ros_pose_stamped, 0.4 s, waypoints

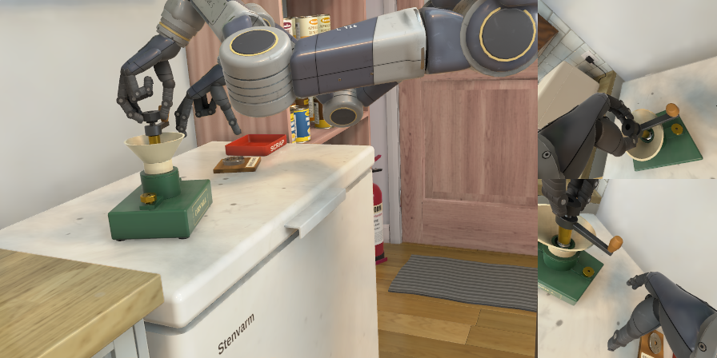R 572 -151 985, 0 0 -100, 100 0 0, 96, tips 15 -12 123, 24 105 124, 6 106 125, -10 40 66, -21 39 60. L 624 26 1056, 0 0 -100, -97 -23 0, 25, tips 15 -26 124, 24 -66 125, 6 -67 125, -10 -40 62, -21 -40 56. Base. Camera 240 1001 1208, 18 -95 -27, -98 -16 -8
right_pose: {position: {x: 0.5724, y: -0.1505, z: 0.9851}, orientation: {x: -0.707, y: -0.707, z: 0.001, w: 0.001}}
right_gripper: {position: 0.0960}
right_thumb: {thumb_x: 0.0150, thumb_y: -0.0123, thumb_z: 0.1230}
right_index: {index_x: 0.0240, index_y: 0.1054, index_z: 0.1244}
right_middle: {middle_x: 0.0061, middle_y: 0.1063, middle_z: 0.1253}
right_ring: {ring_x: -0.0102, ring_y: 0.0397, ring_z: 0.0662}
right_little: {little_x: -0.0211, little_y: 0.0393, little_z: 0.0600}
left_pose: {position: {x: 0.6236, y: 0.0261, z: 1.0562}, orientation: {x: 0.783, y: -0.622, z: 0.000, w: 0.002}}
left_gripper: {position: 0.0252}
left_thumb: {thumb_x: 0.0151, thumb_y: -0.0263, thumb_z: 0.1242}
left_index: {index_x: 0.0237, index_y: -0.0664, index_z: 0.1254}
left_middle: {middle_x: 0.0062, middle_y: -0.0666, middle_z: 0.1253}
left_ring: {ring_x: -0.0099, ring_y: -0.0400, ring_z: 0.0620}
left_little: {little_x: -0.0211, little_y: -0.0403, little_z: 0.0561}
base: {forward: 0.0000, left: 0.0000, turn_left: 0.000}

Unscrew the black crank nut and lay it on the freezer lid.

right_pose: {position: {x: 0.5725, y: -0.1505, z: 0.9850}, orientation: {x: -0.707, y: -0.707, z: 0.001, w: 0.001}}
right_thumb: {thumb_x: 0.0149, thumb_y: -0.0120, thumb_z: 0.1231}
right_index: {index_x: 0.0236, index_y: 0.1055, index_z: 0.1243}
right_middle: {middle_x: 0.0054, middle_y: 0.1063, middle_z: 0.1253}
right_ring: {ring_x: -0.0103, ring_y: 0.0398, ring_z: 0.0658}
right_little: {little_x: -0.0208, little_y: 0.0394, little_z: 0.0601}
left_pose: {position: {x: 0.6239, y: 0.0258, z: 1.0565}, orientation: {x: 0.817, y: -0.576, z: -0.003, w: -0.002}}
left_gripper: {position: 0.0105}
left_thumb: {thumb_x: 0.0166, thumb_y: -0.0461, thumb_z: 0.1178}
left_index: {index_x: 0.0221, index_y: -0.0554, index_z: 0.1224}
left_middle: {middle_x: 0.0053, middle_y: -0.0557, middle_z: 0.1214}
left_ring: {ring_x: -0.0098, ring_y: -0.0409, ring_z: 0.0576}
left_little: {little_x: -0.0210, little_y: -0.0401, little_z: 0.0529}
